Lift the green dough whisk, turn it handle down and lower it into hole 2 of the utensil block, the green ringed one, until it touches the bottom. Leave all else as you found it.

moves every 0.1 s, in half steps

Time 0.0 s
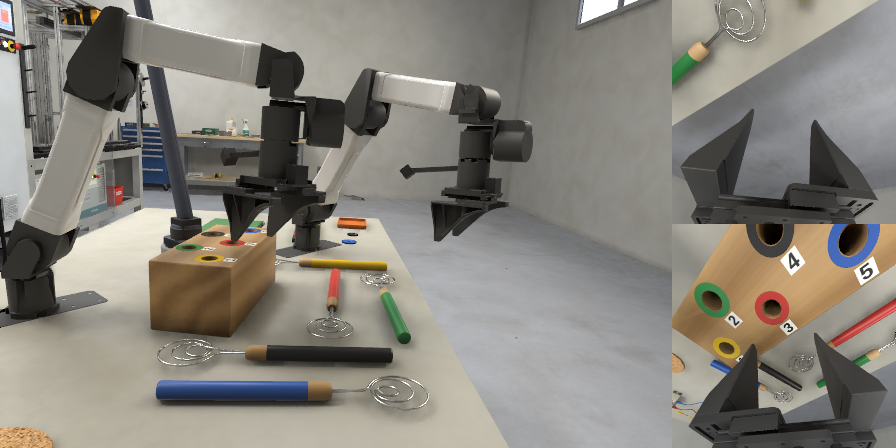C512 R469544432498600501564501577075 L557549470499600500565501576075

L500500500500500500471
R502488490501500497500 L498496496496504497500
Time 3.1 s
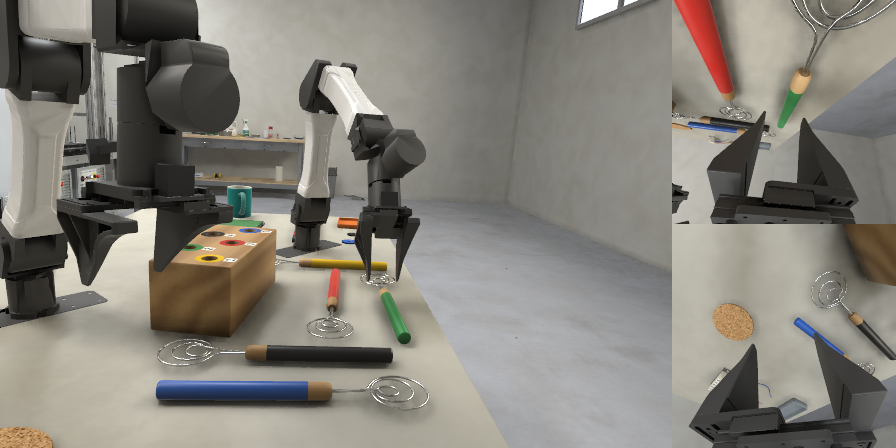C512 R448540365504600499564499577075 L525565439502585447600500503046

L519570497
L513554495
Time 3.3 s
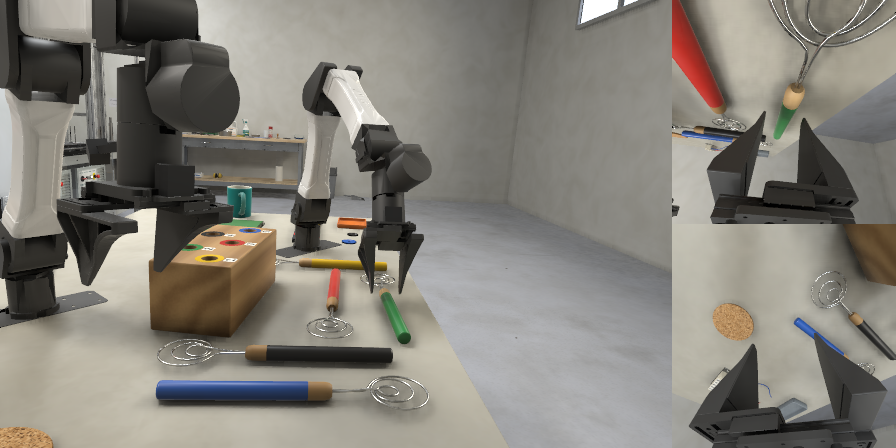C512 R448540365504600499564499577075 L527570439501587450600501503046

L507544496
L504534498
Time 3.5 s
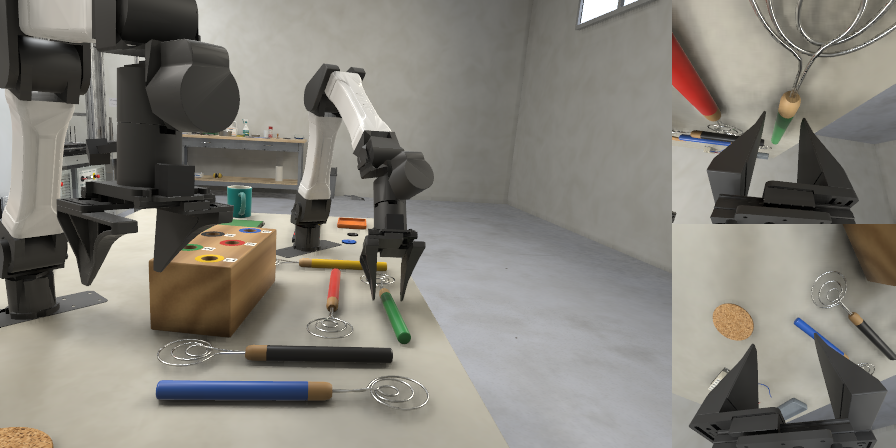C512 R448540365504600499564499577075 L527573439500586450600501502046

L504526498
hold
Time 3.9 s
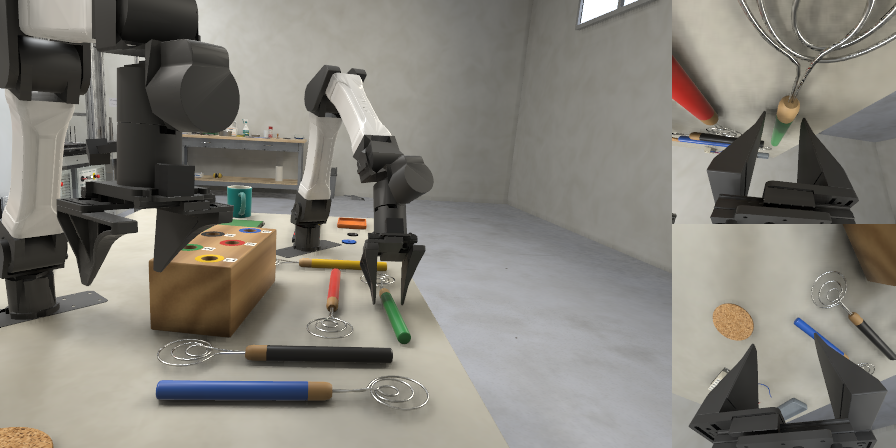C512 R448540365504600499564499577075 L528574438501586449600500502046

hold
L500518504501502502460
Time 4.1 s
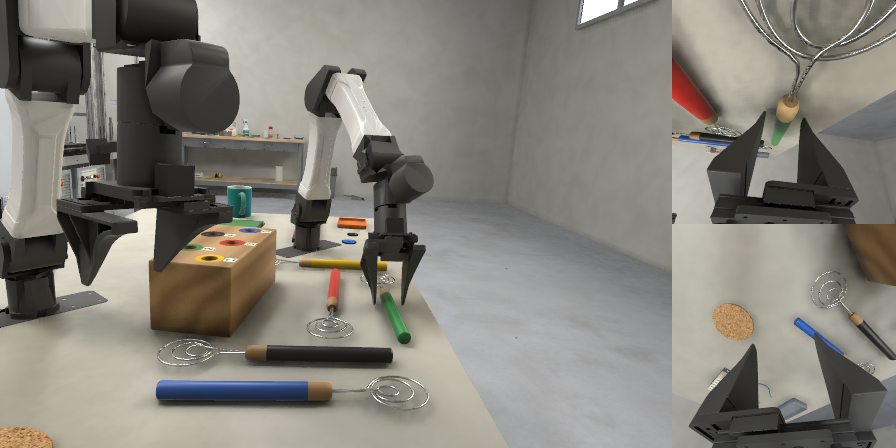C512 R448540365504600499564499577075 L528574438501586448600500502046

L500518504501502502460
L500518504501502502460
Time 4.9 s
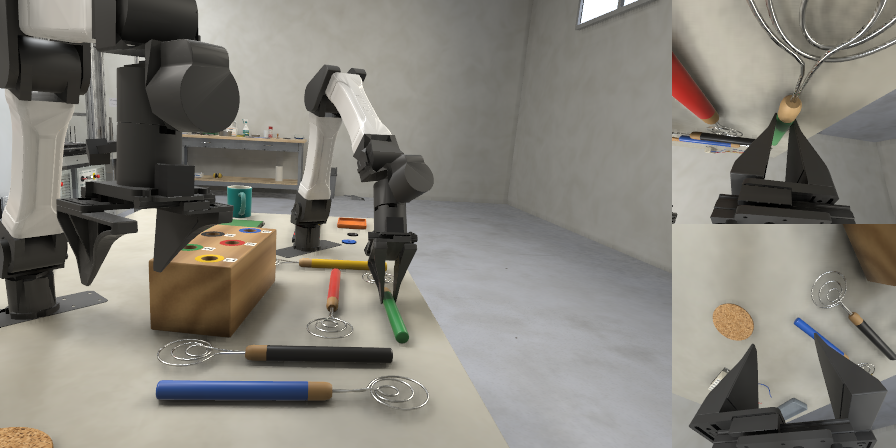C512 R448540365504600499564499577075 L528574438501586449600500501019

L491432487498482530500
L481450489499476538500
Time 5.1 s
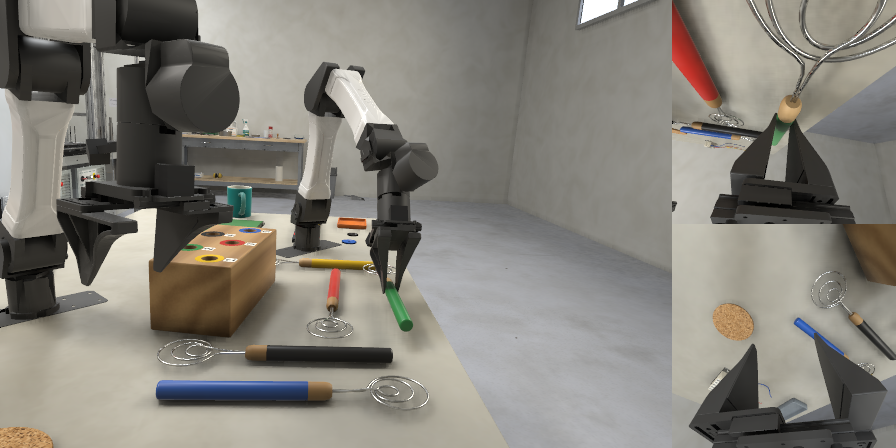C512 R448540365504600499564499577075 L528567437499585448600504504019

L473470500504478538500
L472484503505484531500
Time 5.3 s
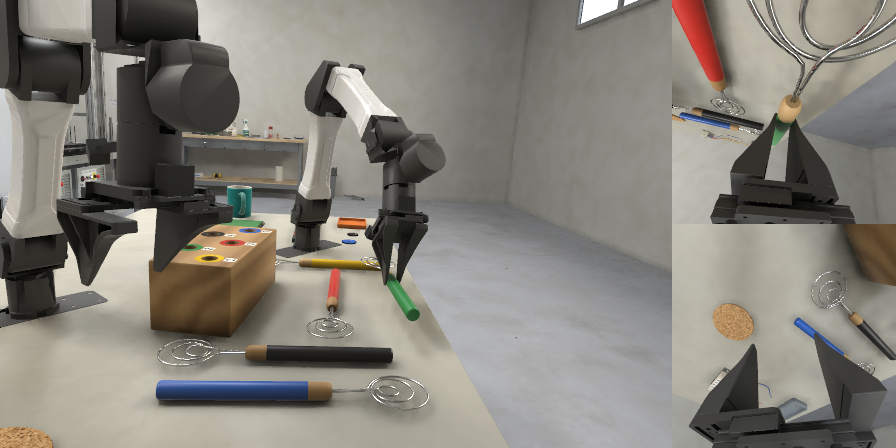C512 R448540365504600499564499577075 L528564436496585447599511509019

hold
L486500503504494516500
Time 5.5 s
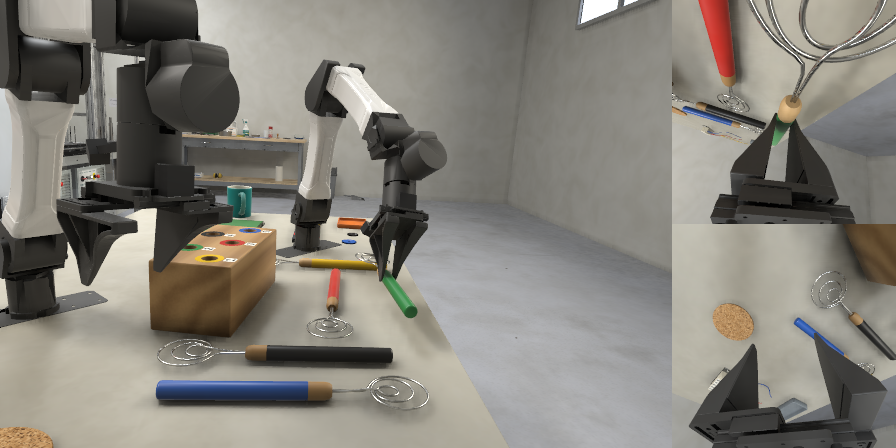C512 R448540365504600499564499577075 L526563436493585447598515511019

L494502501
hold
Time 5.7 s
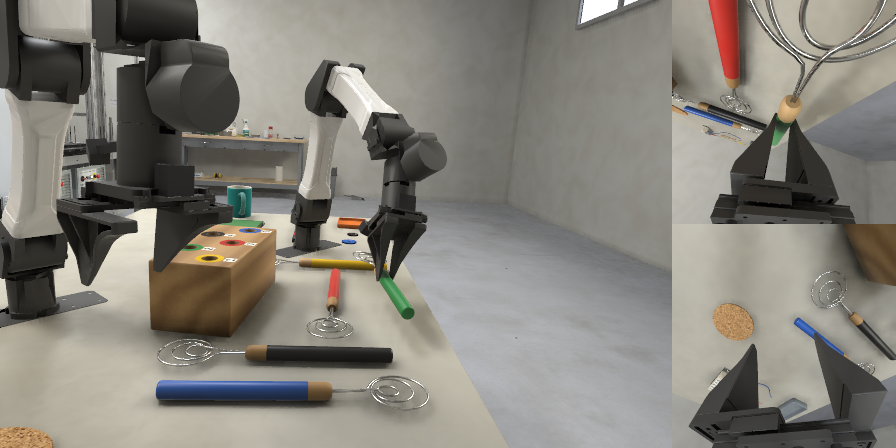C512 R448540365504600499564499577075 L525563437491585448598518512019

L500494496501494511500
L501484493499490516500
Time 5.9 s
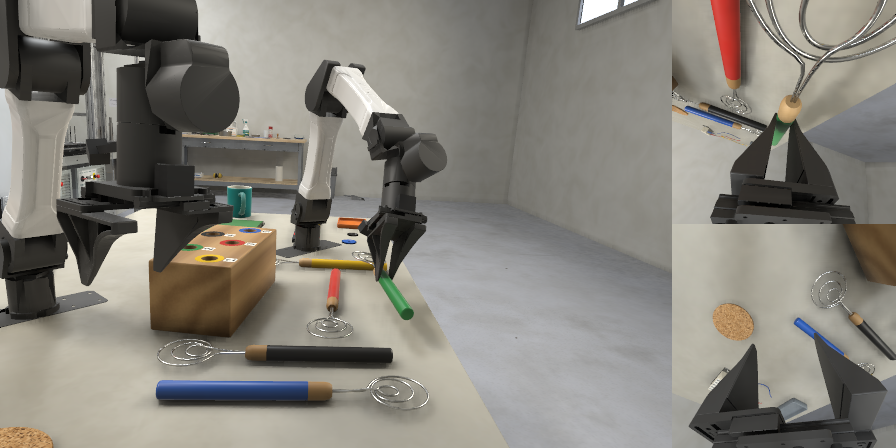C512 R448540365504600499564499577075 L525564437490585449597519513019

L492472488502484526500
L480462483503478537500
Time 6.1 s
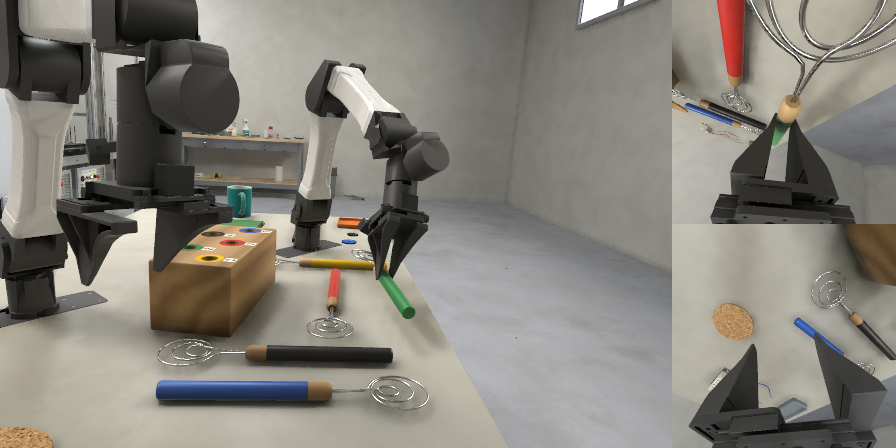C512 R448540365504600499564499577075 L525562437489585449596522515019

L461454477507474544500
L437450474510472551500
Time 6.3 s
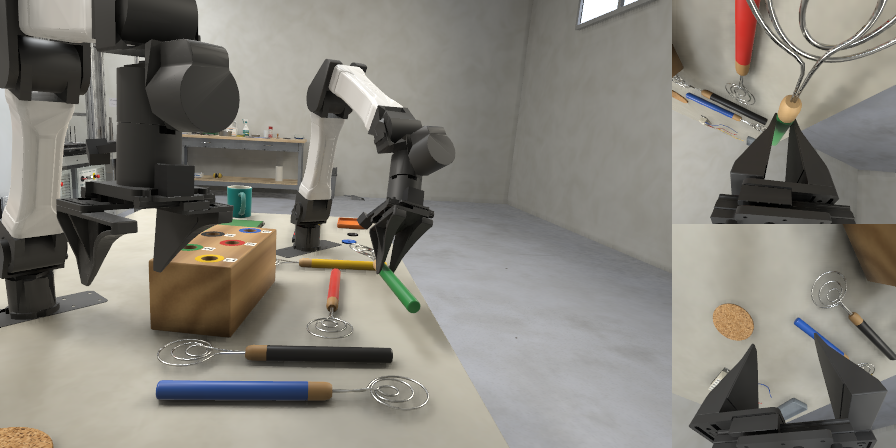C512 R448540365504600499564499577075 L524559435486584448594528520019

L418446472515470555500
L404440471518470558500
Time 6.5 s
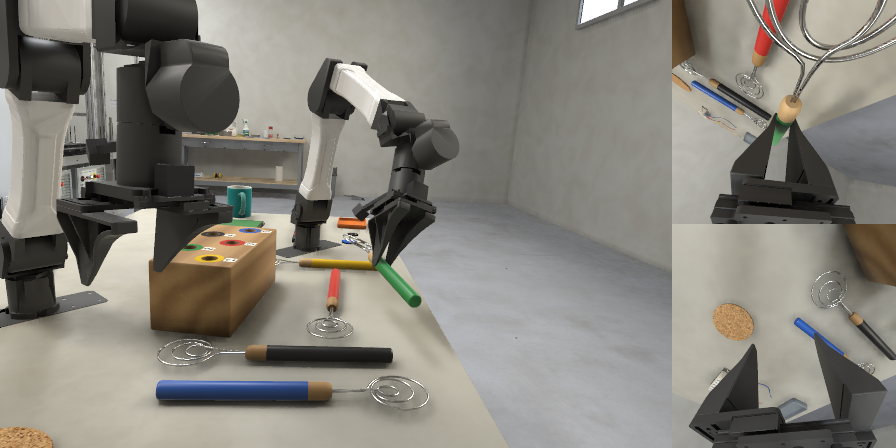C512 R448540365504600499564499577075 L521555433481583448589537526019

L387432468520470562500
L378426468522468561500
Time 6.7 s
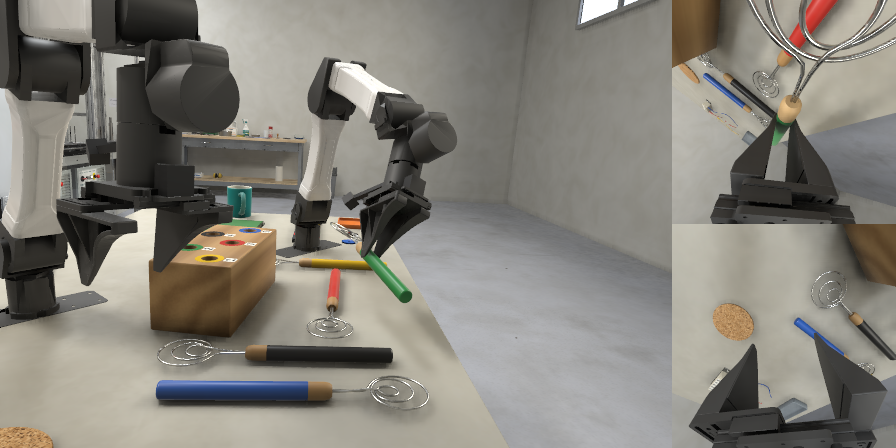C512 R448540365504600499564499577075 L517552431477583449585543531019

L371418472527468561500
L368412475530466559500
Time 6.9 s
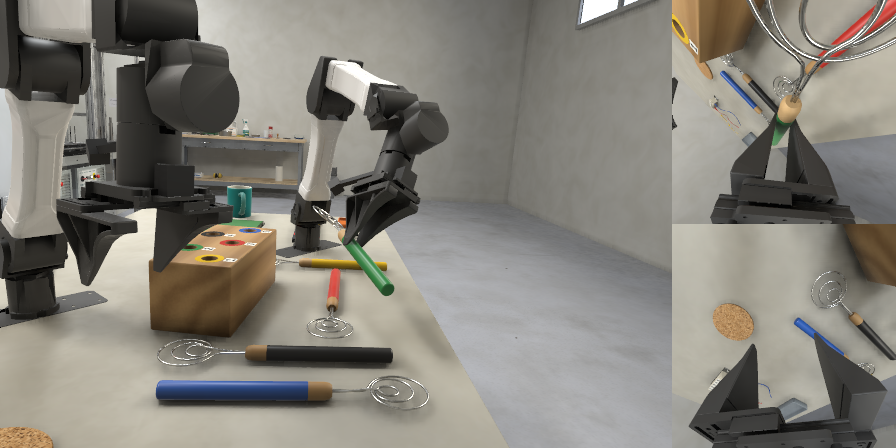C512 R448540365504600499564499577075 L507545428469581450575553539019

L365408477533466560500
L364404480536466558500
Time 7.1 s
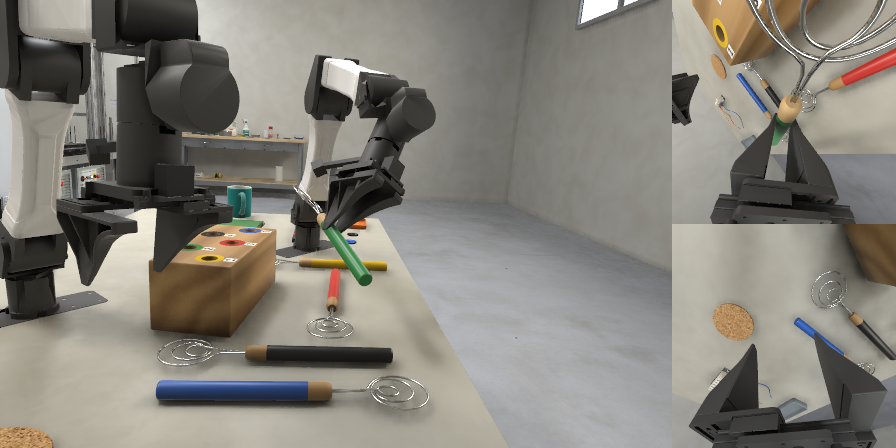C512 R448540365504600499564499577075 L498539425463579452567559545019

L362402485538466557500
L364402489542468555500
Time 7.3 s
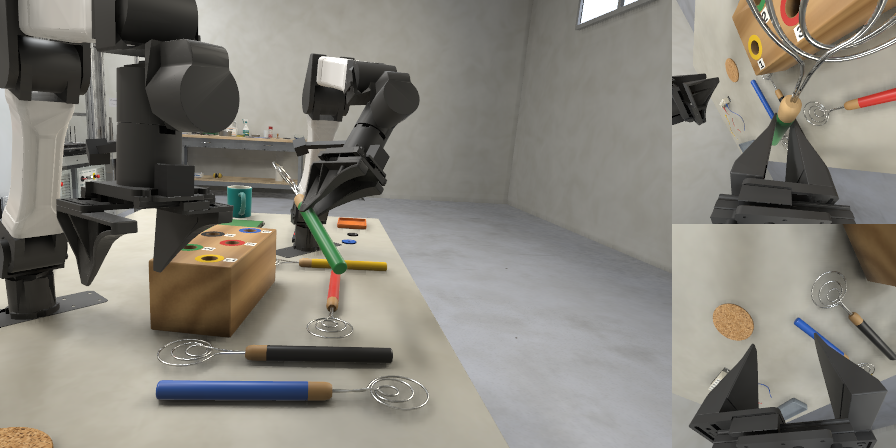C512 R448540365504600499564499577075 L489532424457578454557563553019

L366402492543468554500
L372406496547468552500
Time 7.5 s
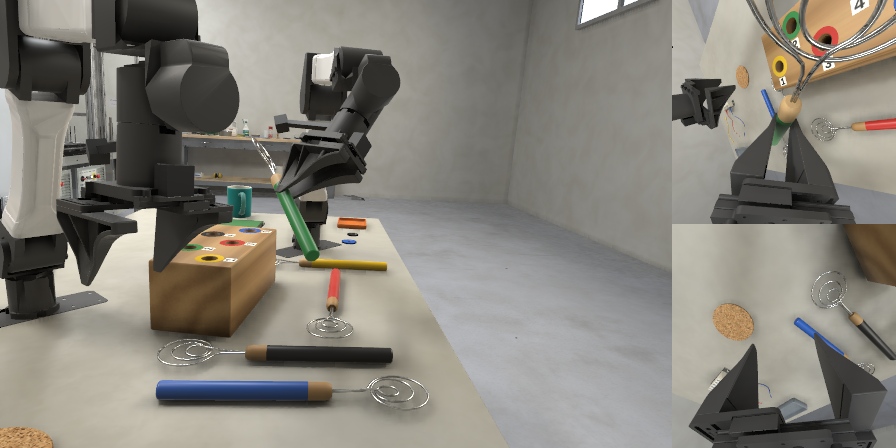C512 R448540365504600499564499577075 L480525422452576457547564560019

L380412499549468551500
L386416500552468550500
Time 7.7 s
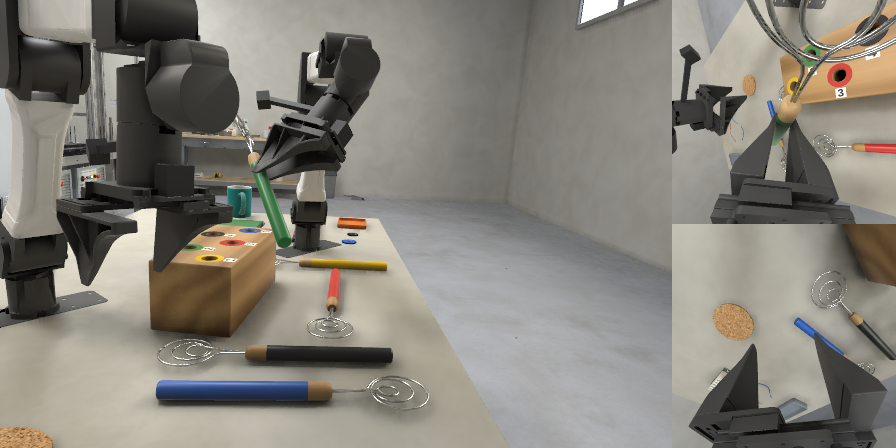C512 R448540365504600499564499577075 L472518422447574460537564567019

L390422505554470549500
L394428507553470547500
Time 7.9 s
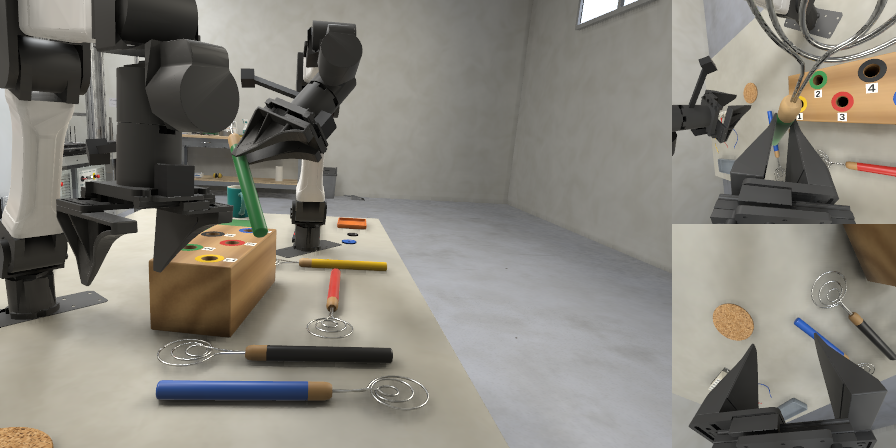C512 R448540365504600499564499577075 L464512422442573463527560575019

L399436509555472546500
L408444509557472545500
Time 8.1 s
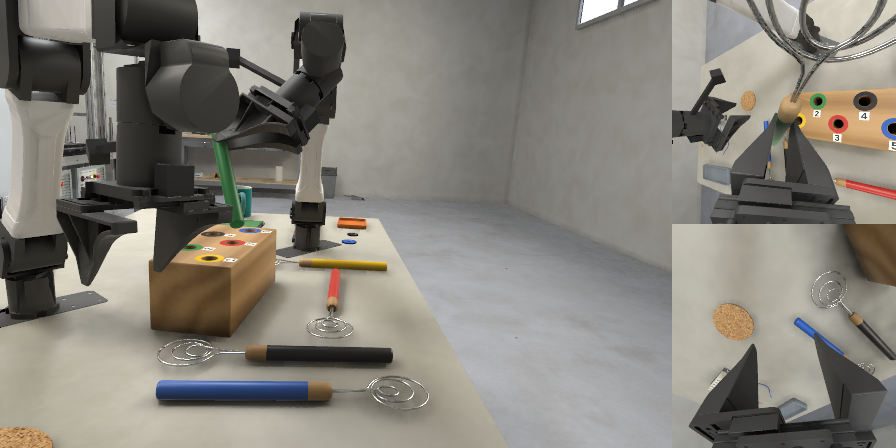C512 R448540365504600499564499577075 L457507422438571467518554582019

L420460507559474541500
L434480507560474539500
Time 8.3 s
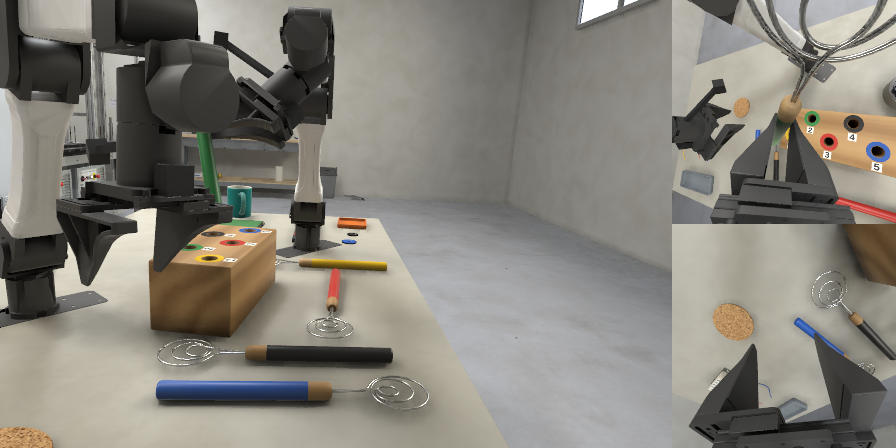C512 R448540365504600499564499577075 L451504423433569471509546588019

L443484511559476537500
L450472517553476538500
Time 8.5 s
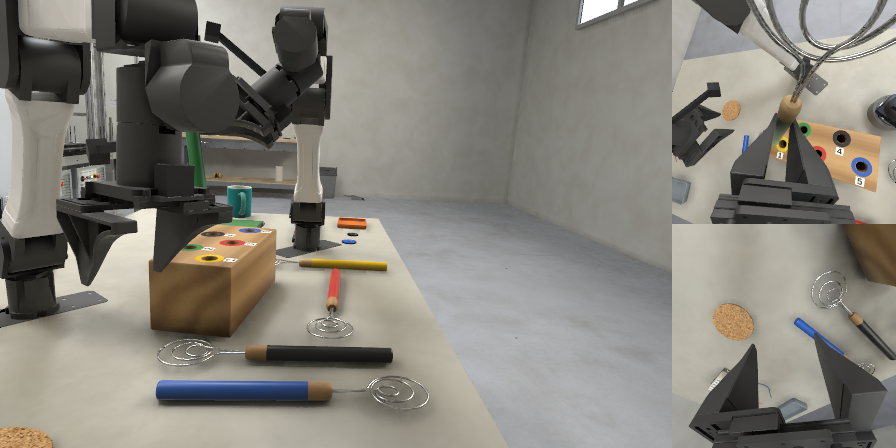C512 R448540365504600499564499577075 L448503423431568474504539592019

L456470516548478536500
L463476512543482532500
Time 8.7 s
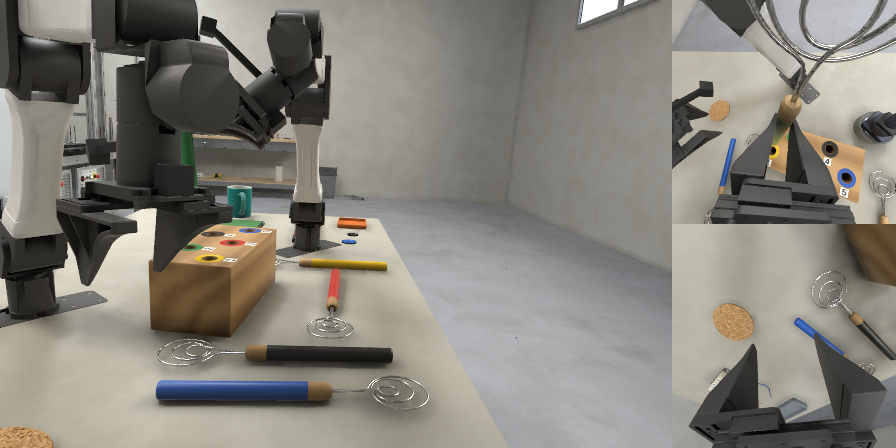C512 R448540365504600499564499577075 L445503424427565480495524597019

L473476509532484528500
L483476506525488523500
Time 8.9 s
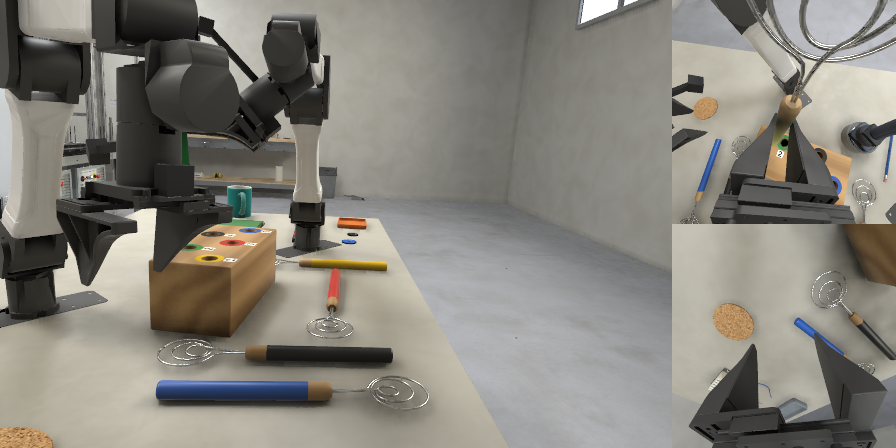C512 R448540365504600499564499577075 L443503424424563483489515598019

L489480505519490519500
hold
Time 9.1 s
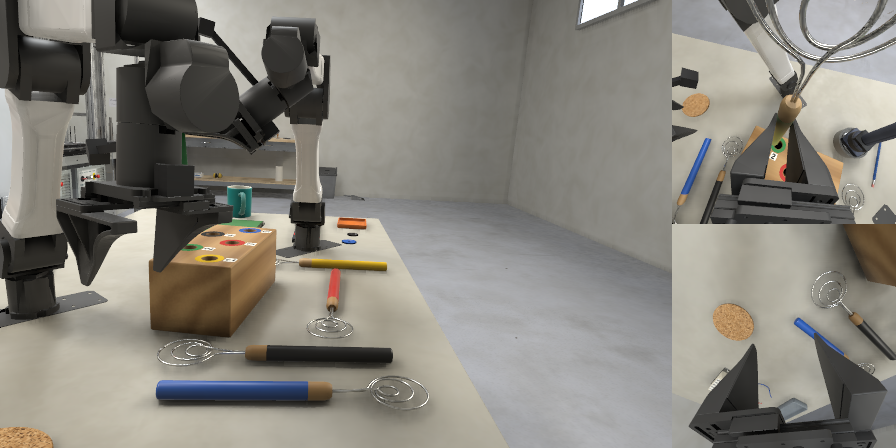C512 R448540365504600499564499577075 L443503424423562484486508599019

hold
hold
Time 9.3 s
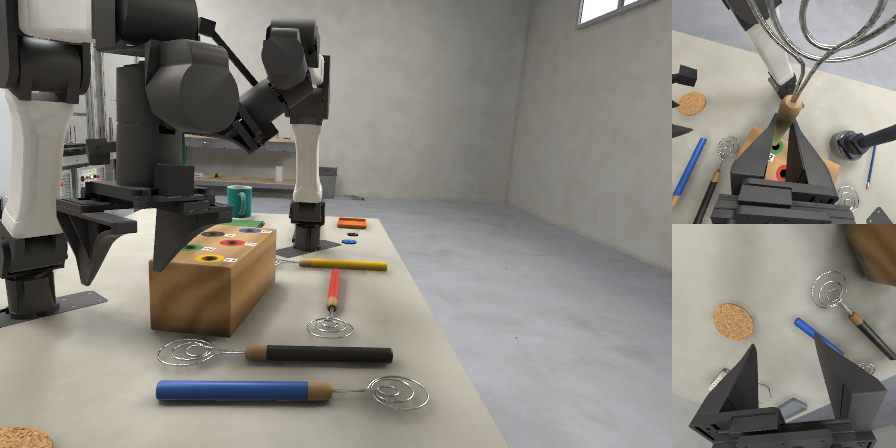C512 R448540365504600499564499577075 L442503424422561485485505599019

L496478506
L503488505494500510500
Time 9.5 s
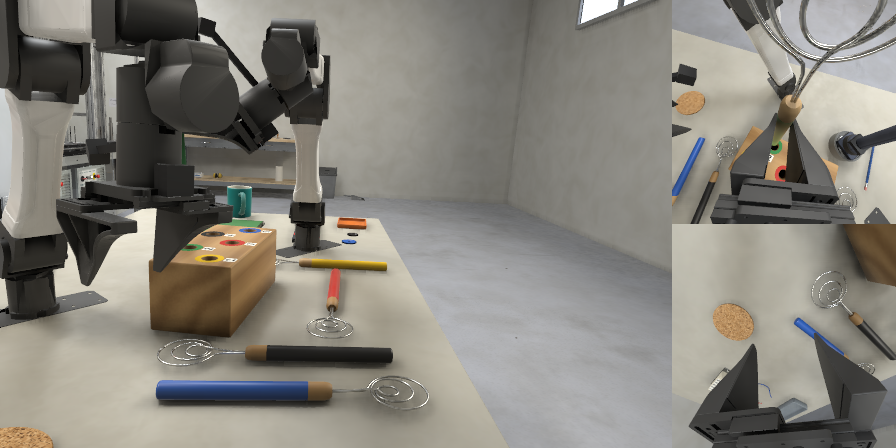C512 R448540365504600499564499577075 L442503424422560485484504599019

L512498505493500513500
L517508507494500514500
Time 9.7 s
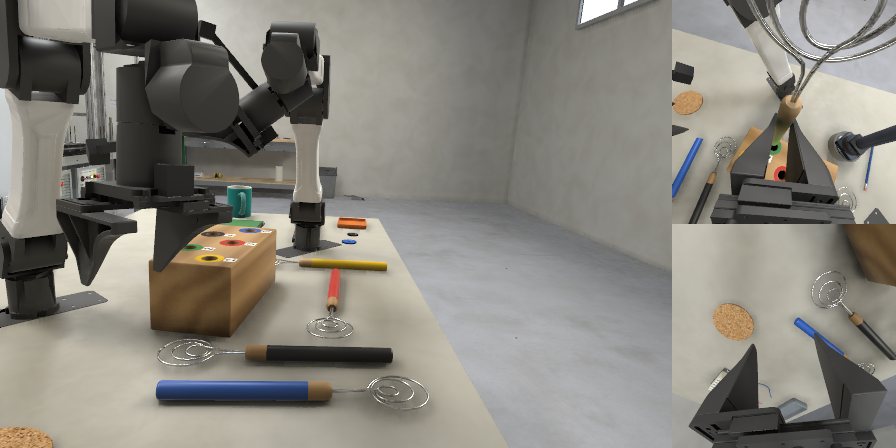C512 R448540365504600499564499577075 L443505425421560486484502599019

L522508504495498516500
L521500502492498515500
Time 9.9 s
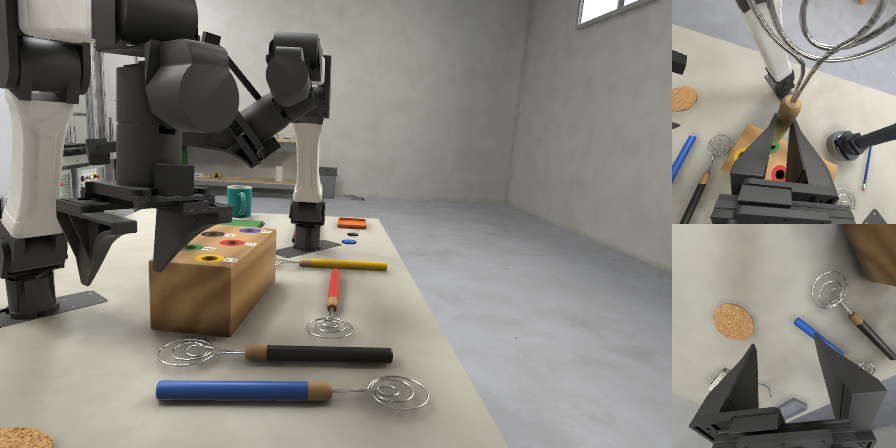C512 R448540365504600499564499577075 L444508425420559487483499599019

L515490503489500514500
L507478505
